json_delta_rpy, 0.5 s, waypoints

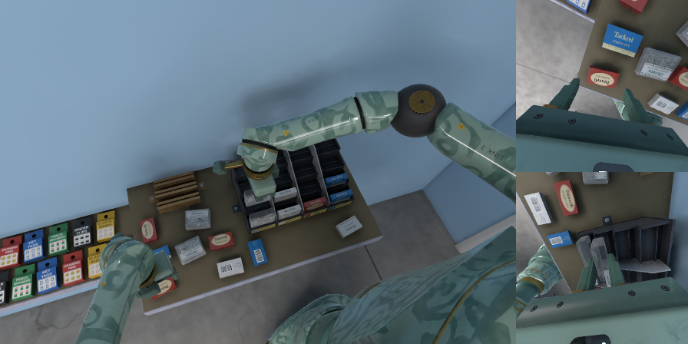R 473 74 128, -2 0 -100, 97 -24 -2, 21. L 419 387 65, -1 0 -100, -7 -100 0, 78. Base. Camera 183 276 869, 40 -28 -87, -53 -85 3

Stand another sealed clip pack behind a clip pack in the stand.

{"right": {"position": {"x": 0.6, "y": -2.8, "z": -22.0}, "grip": 0.16}, "left": {"position": {"x": 4.2, "y": -2.6, "z": -30.0}, "rotation": {"roll": 0.0, "pitch": 0.0, "yaw": 0.1}}}
